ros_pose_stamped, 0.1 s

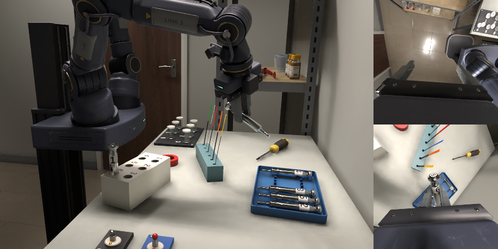R 549 -400 196, 15 38 -91, 67 64 38, 18. L 151 469 457, 0 0 -100, 0 -100 0, 110. Base. Camera 508 -1163 362, -12 96 -25, 99 13 0
right_pose: {position: {x: 0.5486, y: -0.4003, z: 0.1955}, orientation: {x: -0.371, y: -0.905, z: -0.210, w: 0.006}}
right_gripper: {position: 0.0184}
left_pose: {position: {x: 0.1508, y: 0.4685, z: 0.4570}, orientation: {x: 1.000, y: 0.000, z: -0.001, w: 0.000}}
left_gripper: {position: 0.1100}
base: {forward: 0.0000, left: 0.0000, turn_left: 0.000}

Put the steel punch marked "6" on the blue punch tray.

right_pose: {position: {x: 0.5819, y: -0.3853, z: 0.1749}, orientation: {x: -0.316, y: -0.934, z: -0.164, w: -0.033}}
right_gripper: {position: 0.0000}
left_pose: {position: {x: 0.1506, y: 0.4686, z: 0.4570}, orientation: {x: 1.000, y: 0.000, z: 0.000, w: 0.001}}
base: {forward: 0.0003, left: -0.0001, turn_left: 0.001}
